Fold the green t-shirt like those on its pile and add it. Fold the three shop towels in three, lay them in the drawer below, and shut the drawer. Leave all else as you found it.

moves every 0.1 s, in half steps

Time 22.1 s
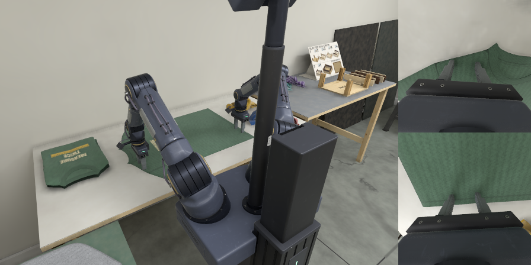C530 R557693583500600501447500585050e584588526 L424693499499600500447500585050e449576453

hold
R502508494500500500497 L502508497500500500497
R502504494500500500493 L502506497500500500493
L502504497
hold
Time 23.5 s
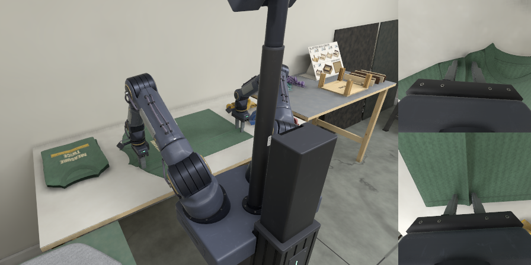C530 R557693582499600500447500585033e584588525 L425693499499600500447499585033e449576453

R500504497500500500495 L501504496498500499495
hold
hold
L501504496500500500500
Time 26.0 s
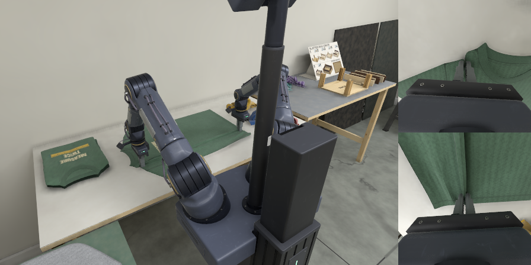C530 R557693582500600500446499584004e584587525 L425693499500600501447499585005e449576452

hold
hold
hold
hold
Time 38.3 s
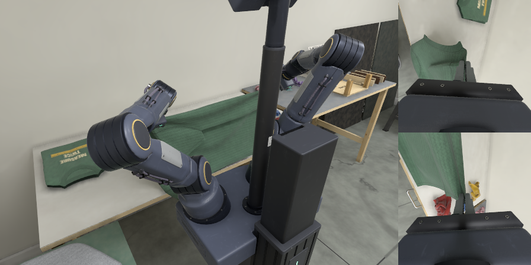C530 R582614544463572558461431561003e602546436 L449614460463573558461431561003e463562348

R479540534486500492500 L479538534486500492500
R480536535488500493500 L480536532488500493500
R481532531488500493500 L481532531489500494500
R483528528489500494500 L482528529489500494500
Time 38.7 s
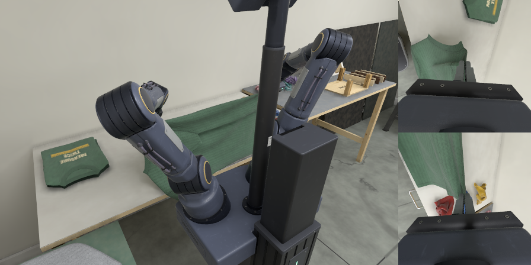C530 R577622552467580551457440567003e601544450 L444622467468580551457440567003e464553362

R485526526491502493500 L485526526489500494500
R486522525492502494500 L486524522492500494500
R487518520494500495500 L487518520494500495500
R493508509 L493508509
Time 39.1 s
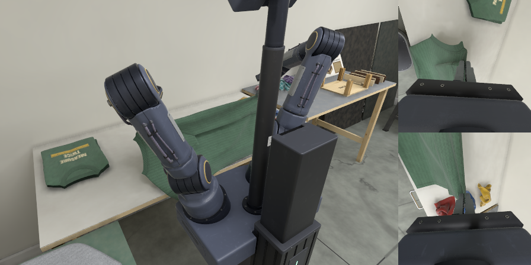C530 R574627557471584546455446571003e601545460 L440627473471584546455446571003e465548374

R499500502498500499500
L501498496500500500500
R502498497
hold
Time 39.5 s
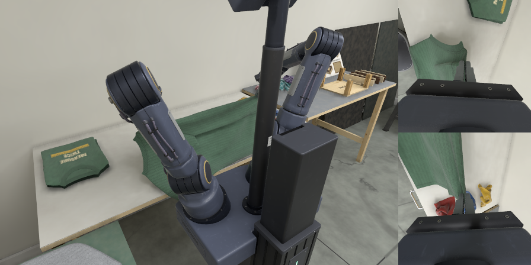C530 R574628558471585545455447571003e601545461 L440628473471585545455447571003e465548375

hold
hold
hold
B505500500
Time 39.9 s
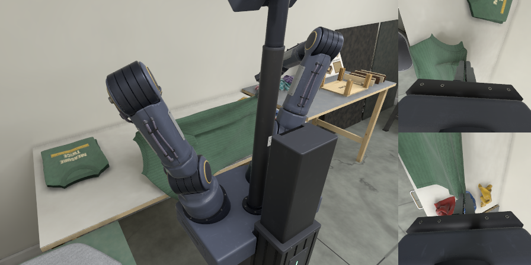C530 R574628558471585545455447571003e601545461 L440628473471585545455447571003e465548375

B518500500
B533500500
B544500500
B545500500
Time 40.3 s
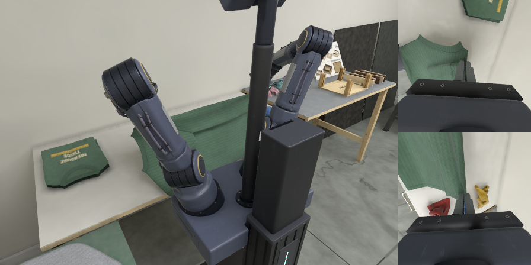C530 R567628568471584545455447571003e594545472 L434627484471584545455446571003e458548386

B536500501
B521500501
hold
hold
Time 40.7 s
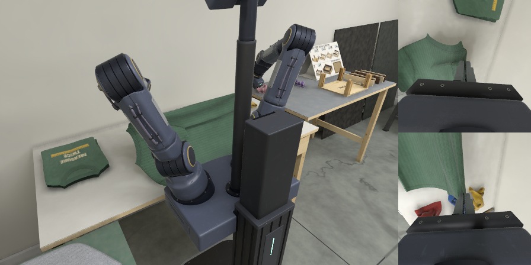C530 R561628578471585545454447571003e589545480 L428628493471585545455447571003e453548394

hold
hold
hold
hold
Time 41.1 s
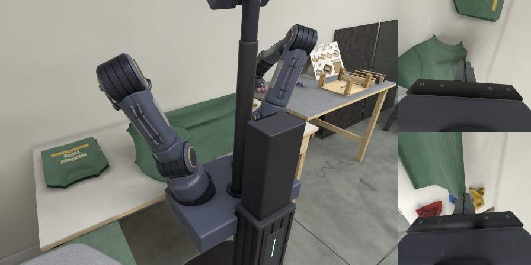C530 R562628577471585545455447571003e589545481 L428628493471585545455447571003e453548394

hold
hold
hold
hold
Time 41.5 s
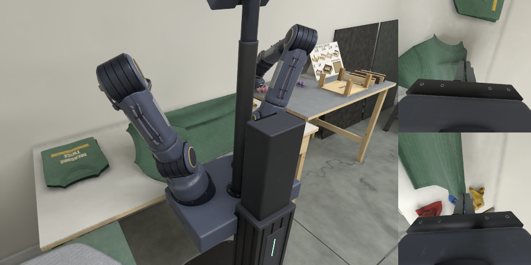C530 R562628577471585545455447571003e589545481 L428628492471585545455447571003e453548394

hold
hold
hold
hold
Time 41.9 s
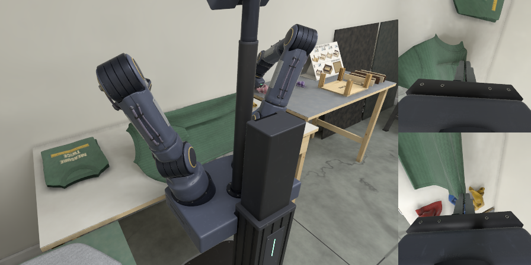C530 R562628577471585545455447571003e589545481 L428628492471585545455447571003e453548394

hold
hold
hold
hold
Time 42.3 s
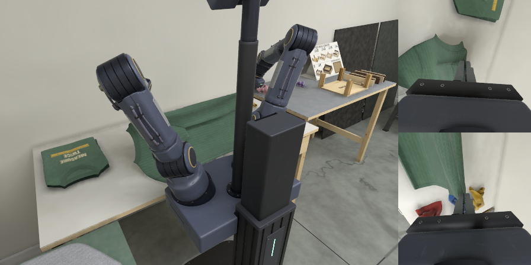C530 R562628577471585545455447571003e589545481 L428628492471585545455447571003e453548394

hold
hold
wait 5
R494510508 L494512508
R488522519498500499500 L488524519498500499500
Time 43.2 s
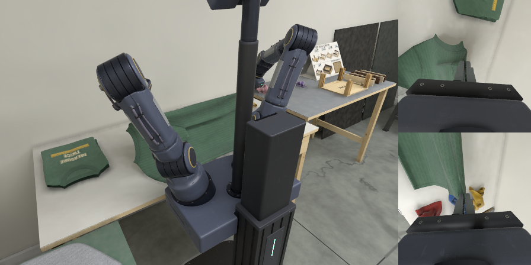C530 R561629578471585545455447571003e589545482 L428629493471585545455447571003e453547396

R485532526497500498500 L485530526497500498500
R483534525495500496500 L482532526494500498500
R481534528495500496500 L481536528494500498500
R481538531495500496500 L479540530495500496500
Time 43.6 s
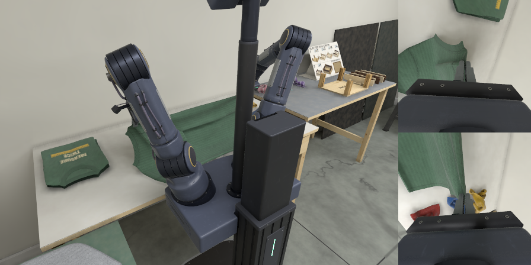C530 R557636584473587542453450573003e588547492 L424636499473587542454450573003e454544410

R480542532495500496500 L480542532495500496500
R479542534495500496500 L477544536495500496500
R476542537495500496500 L476544537495500496500
R476546537495500496500 L475546536495500496500
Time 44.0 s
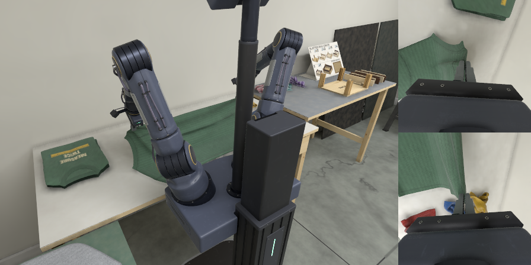C530 R552646592475589539452454575003e585552506 L419646507476589539452454575003e453545426

R475548539494502495500 L475548539494500498500
R475548539494502495500 L475548539492500497500
R474548540494500495500 L474550540494500495500
R472548542492500497500 L472550542494500495500
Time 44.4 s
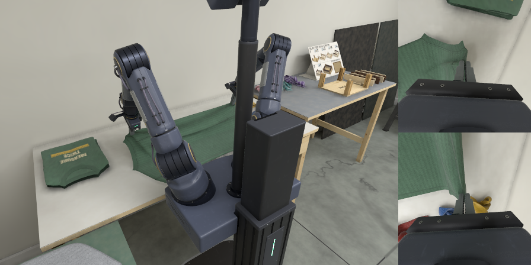C530 R546657601479592534451460577003e579559520 L413657517478592534451460577003e447551443

R475548542495500496500 L472548542495500496500
R475548542495500496500 L474548540495500496500
R474548543495500496500 L474548540495500496500
R474548543497500498500 L472548542497500498500
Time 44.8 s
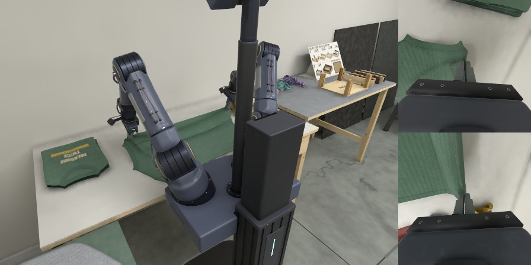C530 R540668611481594530450465579003e573569532 L407668526481594530450465579003e441560455

R474546540497500498500 L472548542496500499500
R474544540497500498500 L475544539496500499500
R476540537497500498500 L476540537497500498500
R477538536497500498500 L477538536497500498500
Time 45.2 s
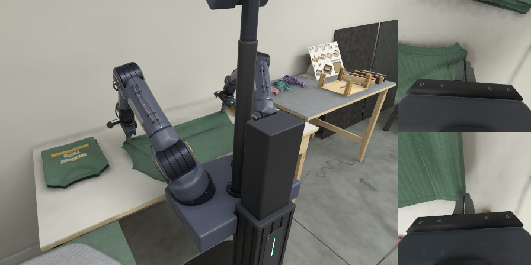C530 R534679620483595527449468580003e566581541 L401678536483595527449468580003e436571466

R479532534497500498500 L478534531497500498500
R481528531497500498500 L479530530497500498500
R482522526 L482524526
R483520525498500499500 L483520525498500499500
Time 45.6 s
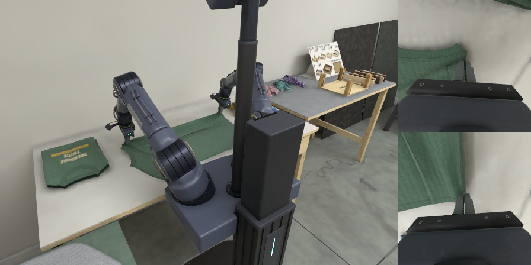C530 R529685627484596525449471581003e561592547 L396686543485596525449471581003e432581472

R486518522 L484518523
R487516520 L487516520
R488512519 L489514517
R491510515498500499500 L492510514498500499500
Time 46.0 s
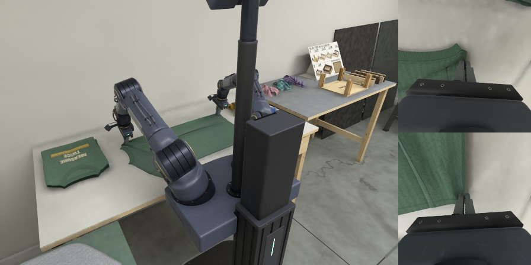C530 R526689632484596524449472581003e558600550 L393689548485596524449472581003e431588476

R493508512 L491508511
R494506508 L491506511
R496502502
L498500499
